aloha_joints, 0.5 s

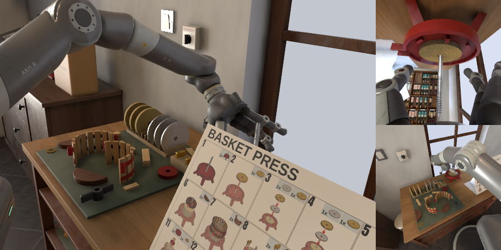R joints -49 57 -25 64 -54 85 -6, 724 218 919, 33 -68 -66, 90 43 0, 125, tips 0 -74 176, 30 126 156, 0 75 178, -30 126 156. Torso joints 671. Base. Camera 345 -508 1316, 25 89 -38, 97 -26 3
[-0.848, 0.991, -0.444, 1.112, -0.936, 1.485, -0.103, 0.82, 0.000, -0.074, 0.176, 0.030, 0.126, 0.156, 0.000, 0.075, 0.178, -0.030, 0.126, 0.156, 0.671, 0.000, 0.000, 0.000]

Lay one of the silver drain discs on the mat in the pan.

[-0.746, 0.833, -0.268, 1.077, -0.688, 1.562, -0.265, 0.83, 0.000, -0.076, 0.176, 0.030, 0.125, 0.157, 0.000, 0.073, 0.178, -0.030, 0.125, 0.157, 0.671, 0.000, 0.000, 0.000]
